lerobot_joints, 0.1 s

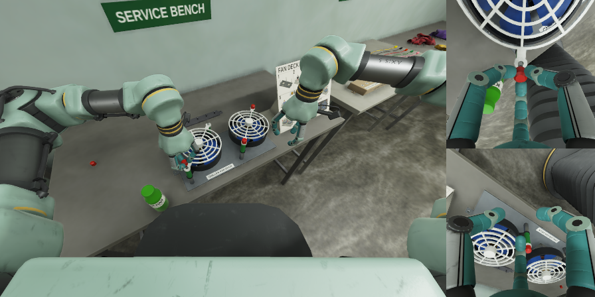R joints 106 46 -100 111 -113 106 84, 461 -224 208, 0 0 -100, -59 81 0, 50, tips 0 -33 147, 29 17 147, -29 16 147. L joints 89 36 -83 129 -126 117 -19, 376 130 170, 0 -1 -100, 30 -95 1, 15, tips 0 15 146, 13 -8 146, -14 -8 146. Torso joints 478. Base. Head 0 52. Camera 102 -1 587, 62 0 -79, 0 -100 0
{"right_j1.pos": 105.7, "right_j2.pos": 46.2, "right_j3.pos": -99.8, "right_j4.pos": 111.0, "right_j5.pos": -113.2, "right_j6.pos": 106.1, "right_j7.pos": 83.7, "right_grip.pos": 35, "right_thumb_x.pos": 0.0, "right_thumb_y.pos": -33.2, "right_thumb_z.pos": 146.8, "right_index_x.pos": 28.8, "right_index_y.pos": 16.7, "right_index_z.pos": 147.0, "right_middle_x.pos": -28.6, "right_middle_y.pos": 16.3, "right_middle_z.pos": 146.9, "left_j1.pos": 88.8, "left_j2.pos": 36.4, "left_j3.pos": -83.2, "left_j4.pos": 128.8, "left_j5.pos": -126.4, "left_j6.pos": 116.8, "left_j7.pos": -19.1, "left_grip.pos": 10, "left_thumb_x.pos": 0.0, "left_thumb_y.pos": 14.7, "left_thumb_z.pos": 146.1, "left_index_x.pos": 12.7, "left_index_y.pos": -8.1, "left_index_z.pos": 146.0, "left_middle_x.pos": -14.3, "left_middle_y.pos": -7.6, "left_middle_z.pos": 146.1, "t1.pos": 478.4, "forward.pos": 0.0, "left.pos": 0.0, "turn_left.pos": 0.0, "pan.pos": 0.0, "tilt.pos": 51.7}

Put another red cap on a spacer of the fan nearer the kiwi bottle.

{"right_j1.pos": 105.7, "right_j2.pos": 46.2, "right_j3.pos": -99.8, "right_j4.pos": 111.0, "right_j5.pos": -113.2, "right_j6.pos": 106.1, "right_j7.pos": 83.7, "right_grip.pos": 35, "right_thumb_x.pos": 0.0, "right_thumb_y.pos": -33.5, "right_thumb_z.pos": 147.1, "right_index_x.pos": 28.5, "right_index_y.pos": 16.9, "right_index_z.pos": 147.1, "right_middle_x.pos": -28.3, "right_middle_y.pos": 16.0, "right_middle_z.pos": 146.8, "left_j1.pos": 87.8, "left_j2.pos": 36.4, "left_j3.pos": -83.8, "left_j4.pos": 128.7, "left_j5.pos": -127.2, "left_j6.pos": 116.1, "left_j7.pos": -18.9, "left_grip.pos": 0, "left_thumb_x.pos": 0.0, "left_thumb_y.pos": 5.2, "left_thumb_z.pos": 141.7, "left_index_x.pos": 1.2, "left_index_y.pos": -1.6, "left_index_z.pos": 139.4, "left_middle_x.pos": -2.5, "left_middle_y.pos": -1.1, "left_middle_z.pos": 140.0, "t1.pos": 478.4, "forward.pos": -0.1, "left.pos": 0.0, "turn_left.pos": 0.0, "pan.pos": 0.1, "tilt.pos": 51.7}
